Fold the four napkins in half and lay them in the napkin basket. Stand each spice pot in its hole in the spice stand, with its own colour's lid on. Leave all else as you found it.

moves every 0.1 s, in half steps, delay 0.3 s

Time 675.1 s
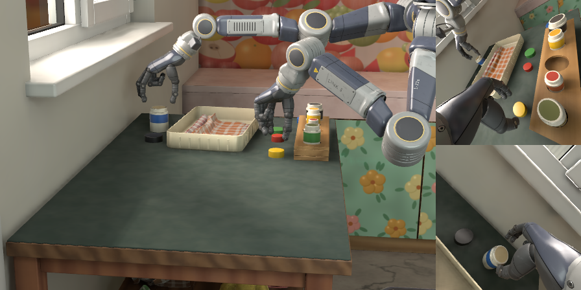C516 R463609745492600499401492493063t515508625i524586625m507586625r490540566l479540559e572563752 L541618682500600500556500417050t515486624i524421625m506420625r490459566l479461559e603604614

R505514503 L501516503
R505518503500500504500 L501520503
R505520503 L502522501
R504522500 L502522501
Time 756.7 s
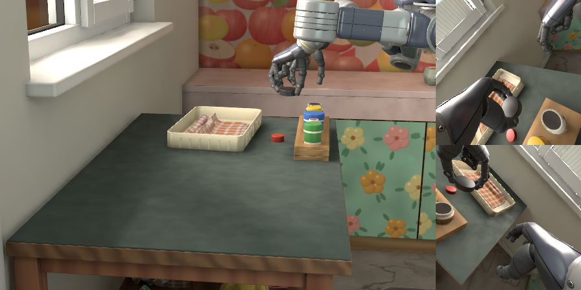C516 R572605791500600500401500489064t515507624i524586625m506586625r490540566l479539559e657589830 L554601740496600503579506439041t515483624i524427625m506427625r490457556l478458551e558546644

R500502518 L545506508
R502502514e510494498 L544508507
R502504510 L538512504
R502504510 L530514502
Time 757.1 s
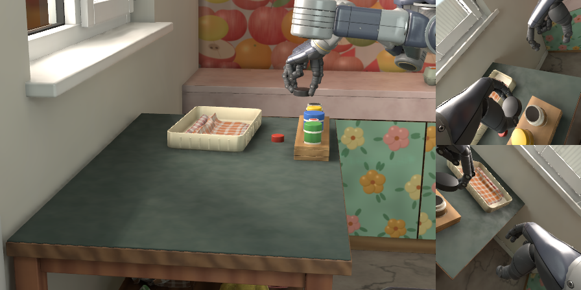C516 R572605797500600499401500488064t515507624i524586625m506586625r490540566l479539559e661590829 L564602742496600503578506437041t515483624i524427625m506427625r490457556l478458551e557545649

R502502505 L520512501
R501500503 L511510501
hold
hold
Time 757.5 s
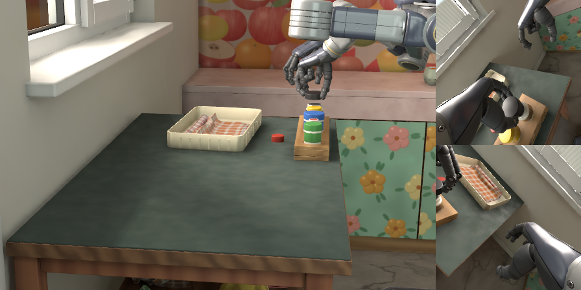C516 R572606800500600500401500489064t515507624i524586625m506586625r490540566l479539559e663590828 L571605743496600503578505437041t515483624i524427625m506427625r490457556l478458551e556547655

L502500496
hold
hold
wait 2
R502498496
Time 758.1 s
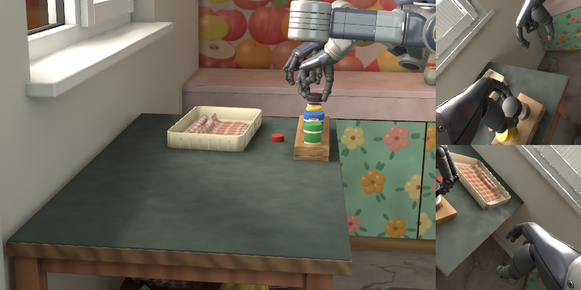C516 R572606800500600500401500489064t515507624i524586625m506586625r490540566l479539559e663590828 L572606743496600503578505437041t515483624i524427625m506427625r490457556l478458551e556548656

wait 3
L501500498
L501504498
L503508499502500501500
L503508499
L501508498
L501506498
